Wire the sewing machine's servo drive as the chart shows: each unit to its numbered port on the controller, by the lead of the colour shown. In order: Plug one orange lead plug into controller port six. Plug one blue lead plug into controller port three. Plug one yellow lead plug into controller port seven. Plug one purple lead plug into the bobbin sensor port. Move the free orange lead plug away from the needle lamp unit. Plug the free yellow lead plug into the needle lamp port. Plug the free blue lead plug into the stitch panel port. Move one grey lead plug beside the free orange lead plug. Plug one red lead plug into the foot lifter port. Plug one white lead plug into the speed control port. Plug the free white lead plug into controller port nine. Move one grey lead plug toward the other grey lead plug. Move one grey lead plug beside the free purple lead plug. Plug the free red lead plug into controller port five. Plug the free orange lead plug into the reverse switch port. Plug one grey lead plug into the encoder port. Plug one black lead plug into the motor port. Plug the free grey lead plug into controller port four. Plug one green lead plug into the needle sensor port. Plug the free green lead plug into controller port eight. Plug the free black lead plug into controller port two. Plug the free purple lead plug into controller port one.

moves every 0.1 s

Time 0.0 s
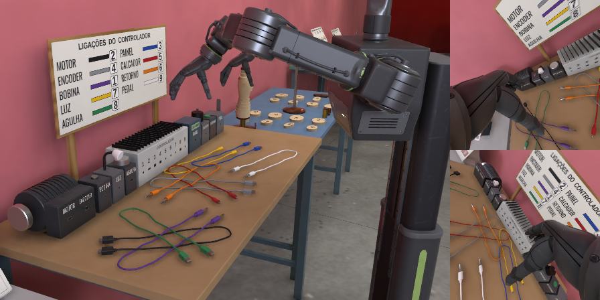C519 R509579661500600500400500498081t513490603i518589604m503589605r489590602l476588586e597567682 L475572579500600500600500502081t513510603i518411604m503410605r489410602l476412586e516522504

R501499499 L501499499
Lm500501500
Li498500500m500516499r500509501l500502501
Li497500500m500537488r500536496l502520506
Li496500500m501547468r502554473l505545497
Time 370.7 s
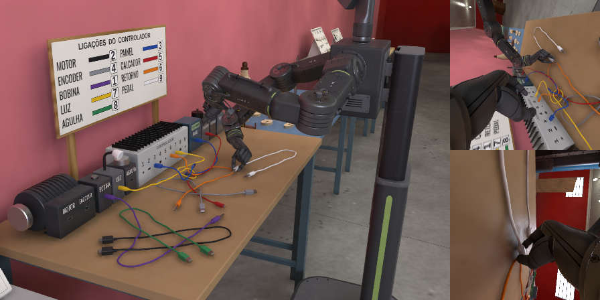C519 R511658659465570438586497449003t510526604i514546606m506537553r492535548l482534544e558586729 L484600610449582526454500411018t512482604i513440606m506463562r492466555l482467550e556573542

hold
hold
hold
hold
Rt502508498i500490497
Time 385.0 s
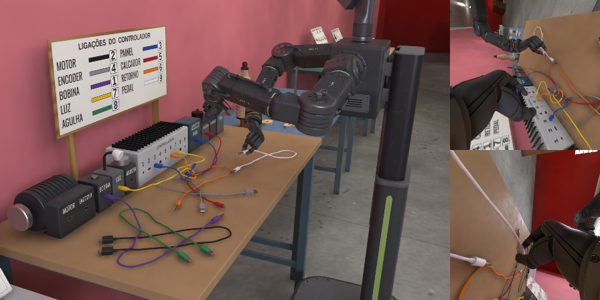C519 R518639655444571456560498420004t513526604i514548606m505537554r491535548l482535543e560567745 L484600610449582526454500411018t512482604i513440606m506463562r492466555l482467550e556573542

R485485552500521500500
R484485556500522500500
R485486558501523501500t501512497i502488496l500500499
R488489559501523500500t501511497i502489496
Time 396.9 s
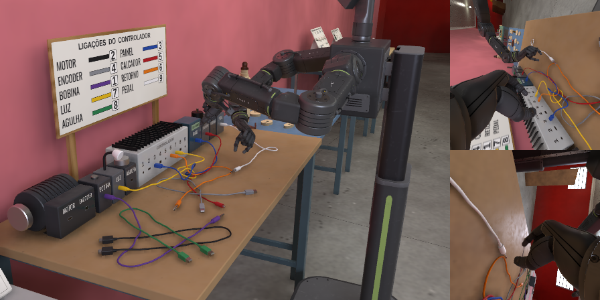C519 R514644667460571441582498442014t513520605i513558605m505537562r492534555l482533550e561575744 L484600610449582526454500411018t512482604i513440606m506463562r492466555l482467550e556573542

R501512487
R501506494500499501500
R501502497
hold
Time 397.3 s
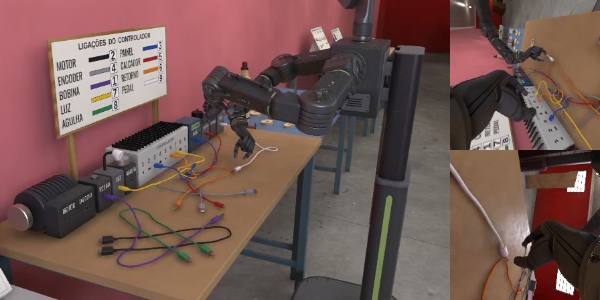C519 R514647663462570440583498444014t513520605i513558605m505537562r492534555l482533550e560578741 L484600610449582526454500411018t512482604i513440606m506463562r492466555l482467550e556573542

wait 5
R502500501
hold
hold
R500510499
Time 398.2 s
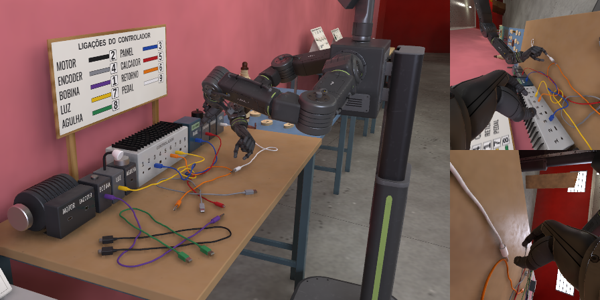C519 R514647663461570440583498444014t513520605i513558605m505537562r492534555l482533550e560578741 L484600610449582526454500411018t512482604i513440606m506463562r492466555l482467550e556573542

R499520498500501500500
R498528496
R498528496501502500500
R499521497
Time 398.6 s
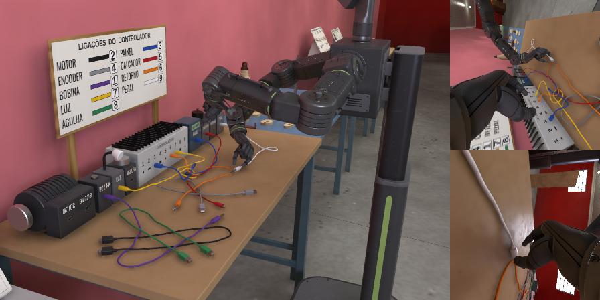C519 R513655662461571441583498444014t513520605i513558605m505537562r492534555l482533550e560584737 L484600610449582526454500411018t512482604i513440606m506463562r492466555l482467550e556573542

R500512499
hold
R501501500
hold
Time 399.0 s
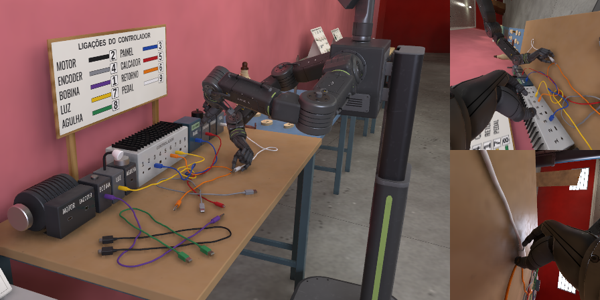C519 R512658662460571442582499443014t511521605i513558605m505537562r492534555l482533550e560586735 L484600610449582526454500411018t512482604i513440606m506463562r492466555l482467550e556573542

hold
Rt502504500i500499501
Rt501506500i500497501
Ri500496500
Rt501506500i500493500
Rt501506500i501493500
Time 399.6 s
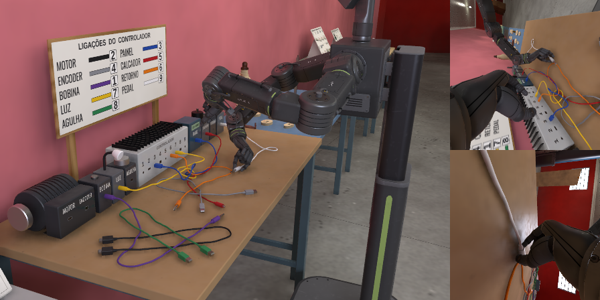C519 R512658662460571442582499443009t511525605i512556606m505537562r492534555l482533550e560586735 L484600610449582526454500411018t512482604i513440606m506463562r492466555l482467550e556573542

Rt501506500i501493500
R501500501t501506499i501491499
Rt501503499i501494498
Rt501508497i502489496m500500499r500500499
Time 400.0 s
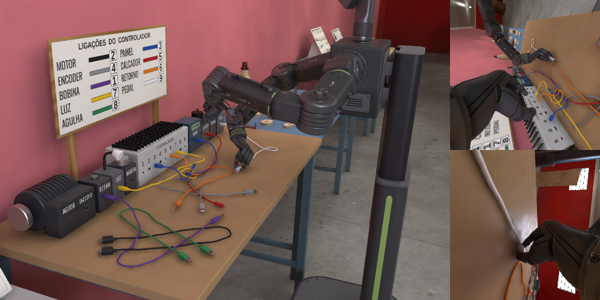C519 R513658662461571442582498443003t512529605i513553607m505537562r492534555l482533550e560586735 L484600610449582526454500411018t512482604i513440606m506463562r492466555l482467550e556573542

Rt502513495i503484494m500500497r500500497l500500498
Rt502517494i503482494
R501499501t502516494m500500497
R501496501m500500497r500500498l501500498
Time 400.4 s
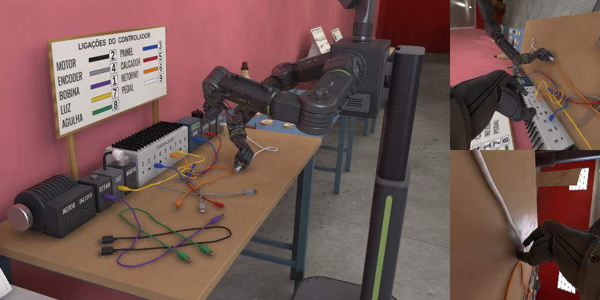C519 R512658662461571442582498443001t512530604i513551606m506537559r492534553l482533548e560586735 L484600610449582526454500411018t512482604i513440606m506463562r492466555l482467550e556573542

R500491501500501500500i503482493r500500498
R500485500t501511497i502487496m500500497r500500498l501500498
R499476500499504500500t501507498i502491497r500500498l500500498
R497468500499508500500m500500498r500500498
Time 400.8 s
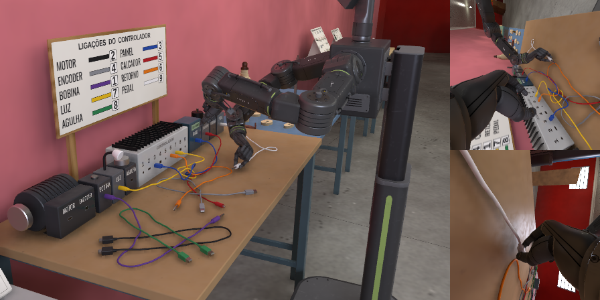C519 R512654662460571442581498441002t512529605i513551606m506537556r492534551l483533546e560583737 L484600610449582526454500411018t512482604i513440606m506463562r492466555l482467550e556573542

R496465501499510500500m500500498r500501498l500501499e499473516
R496467501499510500500t501509497m500500499e499474514
R497476501500507500500e500481509
R499486500e500491504
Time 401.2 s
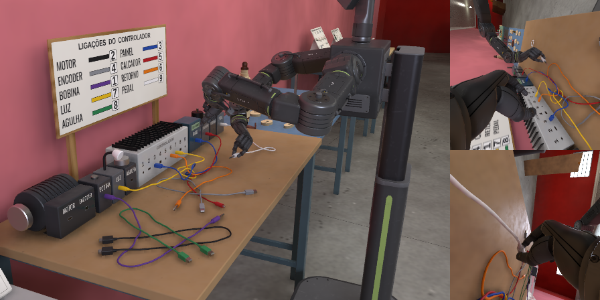C519 R510645662454571446575498434003t512529605i514551606m506537555r492534549l482534545e560575742 L484600610449582526454500411018t512482604i513440606m506463562r492466555l482467550e556573542

Re500497501
hold
R501499500499500500500
hold
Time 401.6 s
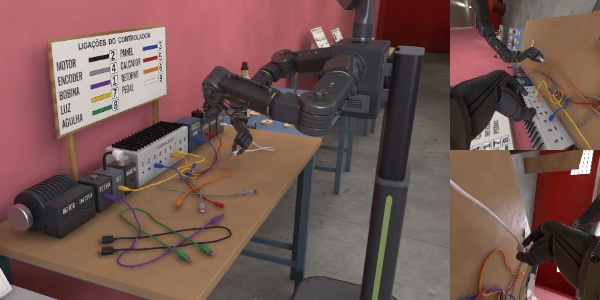C519 R510642662453571447573498432002t512529605i514551606m506537555r492535549l482534545e560574743 L484600610449582526454500411018t512482604i513440606m506463562r492466555l482467550e556573542

hold
hold
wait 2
R500498503500504500500t502510497i501490497r499501500l500501500
R497498504500508500500t502512496i501489496m500500499r499501499l500501499
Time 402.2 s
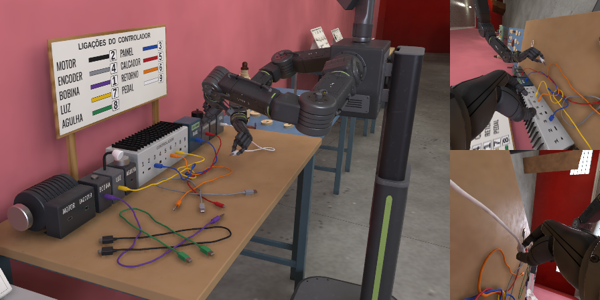C519 R510642662453571447573498431002t512529605i514551606m506537555r492535549l482534544e560574743 L484600610449582526454500411018t512482604i513440606m506463562r492466555l482467550e556573542

R494497507500513500500i501488496
R491496509500518500500r500501498
R490496510500521500500m500500499l500500499
R489496511500523500500
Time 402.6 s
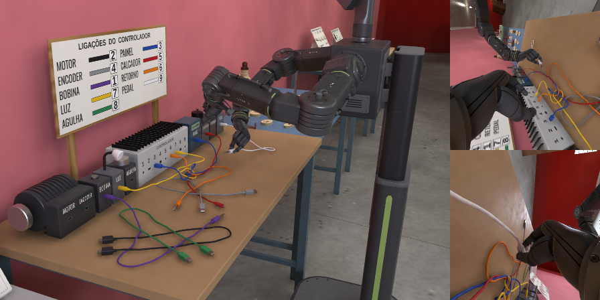C519 R507641664446571455562498422002t512529605i513551606m506537554r491536548l482535544e561572746 L484600610449582526454500411018t512482604i513440606m506463562r492466555l482467550e556573542

R488496511500523501500
R488495510500524501500
R488495510500524501500
R488496510500524500500
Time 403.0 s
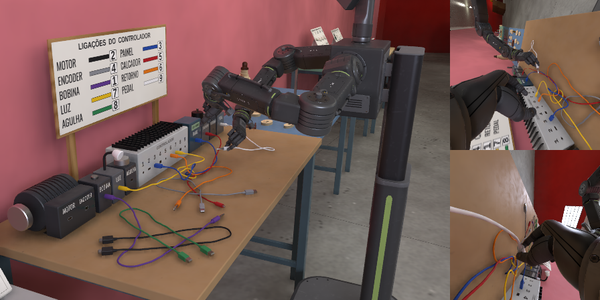C519 R502640668434571473536498407002t512529604i513551606m506537553r492536547l482535543e562569748 L484600610449582526454500411018t512482604i513440606m506463562r492466555l482467550e556573542

R487495510500523500500
R487496510500523500500
R487495510501523500500
R488496510501523500500t502513496i502487496
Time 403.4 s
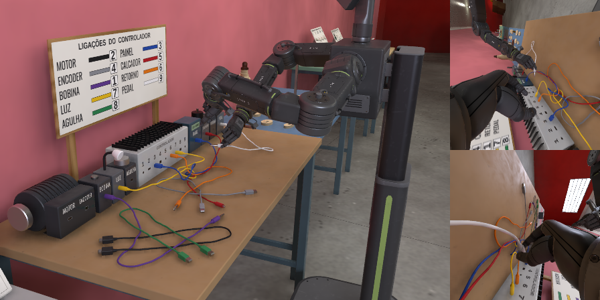C519 R497639672430571491510498401002t512529605i513551606m506537553r492536547l482535543e561565747 L484600610449582526454500411018t512482604i513440606m506463562r492466555l482467550e556573542

R487496511501523500500t502515495i502485495
R486497511500523501500t502517494i503483494
R480502513500522501500t503519492i504481492e495504490
R473507515500520501500t503521491i504479491e495516489
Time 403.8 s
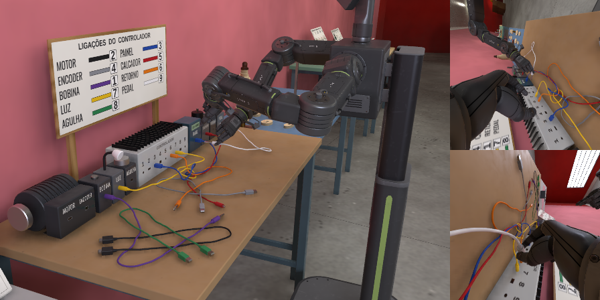C519 R492638676430571508487498401002t513530605i513551606m506537553r492536547l482535543e559562744 L484600610449582526454500411018t512482604i513440606m506463562r492466555l482467550e556573542

R466514518500518500500t503523490i502477489e495523487
R462519520500515500500t506522491i498477489
R467518518500512500500t508522491
R475514513500508500500i504477490
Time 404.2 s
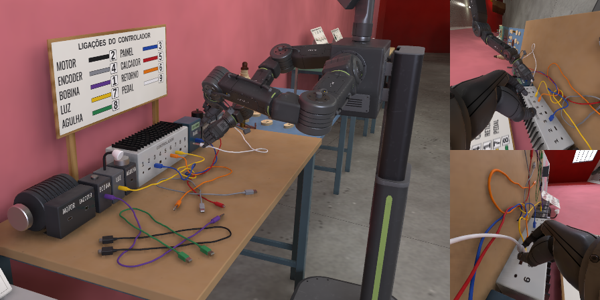C519 R479644682433571523466498406001t511530604i513550606m506537553r492536547l482535543e557569739 L484600610449582526454500411018t512482604i513440606m506463562r492466555l482467550e556573542

R485508508500505501500
R492504505500503501500
Rt503520492i502480492
Rt503514495i500487495
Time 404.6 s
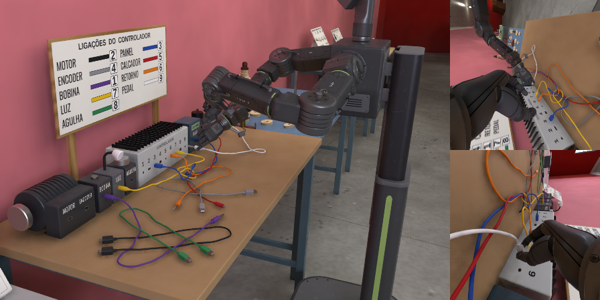C519 R475646684434571526462498408001t513530604i515550606m506537553r492536547l482535543e557572737 L484600610449582526454500411018t512482604i513440606m506463562r492466555l482467550e556573542

Rt503511496i499489496
Ri498488496
Ri501488496
R501499501
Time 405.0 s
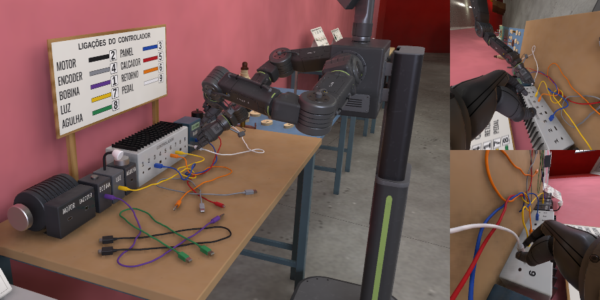C519 R475646685434571526461498408002t514530604i513551606m506537553r492536547l482535543e557572737 L484600610449582526454500411018t512482604i513440606m506463562r492466555l482467550e556573542

hold
hold
hold
Rt500511496
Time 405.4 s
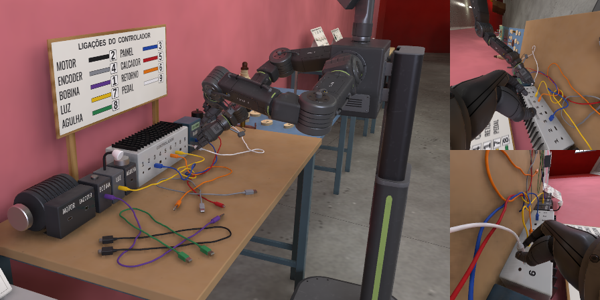C519 R475646685434571526461498408002t515530604i513551606m506537553r492536547l482535543e557572737 L484600610449582526454500411018t512482604i513440606m506463562r492466555l482467550e556573542

hold
hold
hold
hold
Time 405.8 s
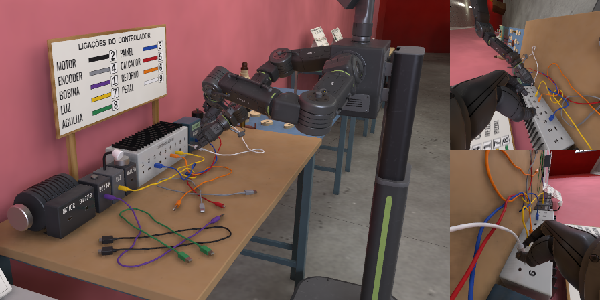C519 R475646685434571526461498408002t514530604i513551606m506537553r492536547l482535543e557572737 L484600610449582526454500411018t512482604i513440606m506463562r492466555l482467550e556573542

hold
hold
hold
R499501504500499498500t499511496
R496503508499497496500
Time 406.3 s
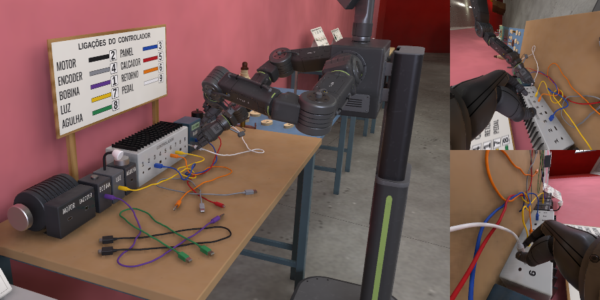C519 R475646685435571526462498408002t514530604i513551606m506537553r492536547l482535543e557572737 L484600610449582526454500411018t512482604i513440606m506463562r492466555l482467550e556573542

R495505511498496495500
R495504511498495495500
R497503508
R499501505499498498500
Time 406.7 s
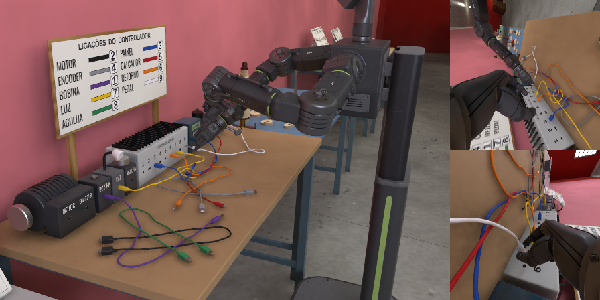C519 R473648688437575522466499406002t512530604i513551606m506537553r492536547l482535543e556571736 L484600610449582526454500411018t512482604i513440606m506463562r492466555l482467550e556573542

hold
hold
R501499501
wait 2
R502501502
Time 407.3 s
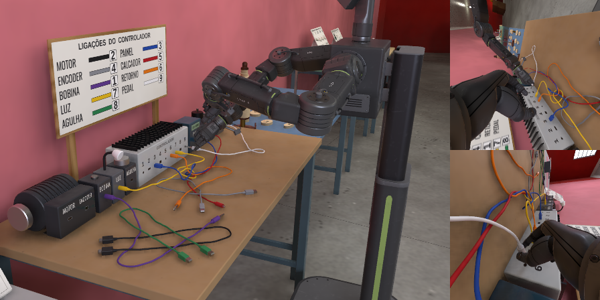C519 R473648689438576521466498406002t512530604i513551606m506537553r492536547l482535543e556571736 L484600610449582526454500411018t512482604i513440606m506463562r492466555l482467550e556573542

R502502503
R500502504
R498501503
R497500503
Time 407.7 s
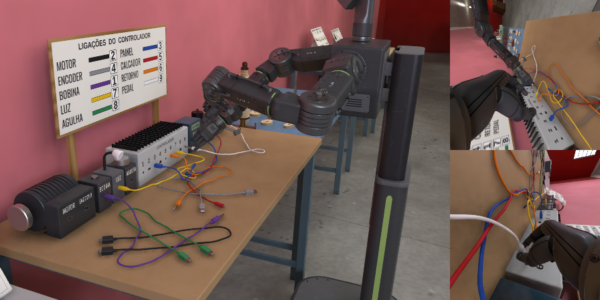C519 R472649690438576521466498406002t512530604i513551606m506537553r492536547l482535543e556572736 L484600610449582526454500411018t512482604i513440606m506463562r492466555l482467550e556573542

R497499502
R498499502
hold
hold
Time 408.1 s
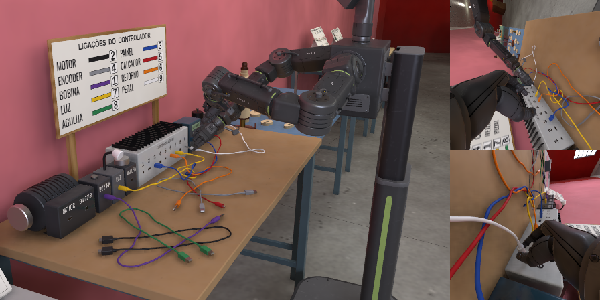C519 R471649690438576521466498406002t512530604i513551606m506537553r492536547l482535543e556572735 L484600610449582526454500411018t512482604i513440606m506463562r492466555l482467550e556573542

hold
R500497500t502515495i503484494
R499495500t502516495i503483494
R497495501
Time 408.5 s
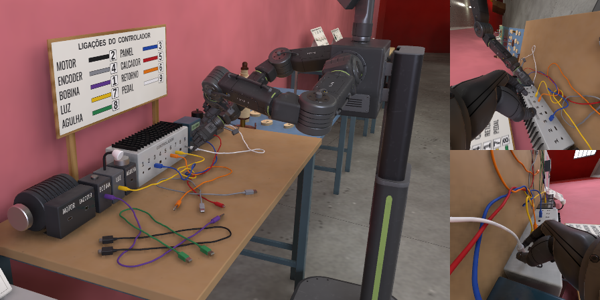C519 R470649690438576521466498406002t513530604i513551606m506537553r492536547l482535543e556571735 L484600610449582526454500411018t512482604i513440606m506463562r492466555l482467550e556573542

R495496502
R493498503
R493498504
R492499504t500518493i503481492
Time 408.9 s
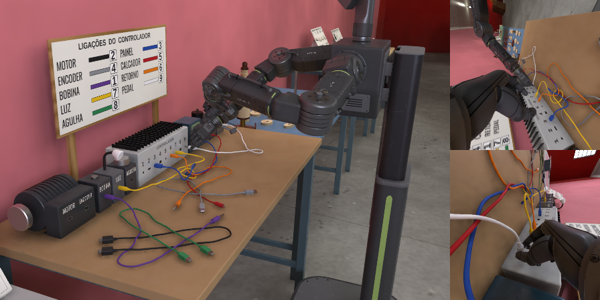C519 R468648691438576521467498406002t514530605i513551606m506537553r492536547l482535543e555571733 L484600610449582526454500411018t512482604i513440606m506463562r492466555l482467550e556573542

R491499505t500521491i504478490
R491499506t500524489i505475488
R491499506t501527487i506473486
R490499507t500530485i506470484
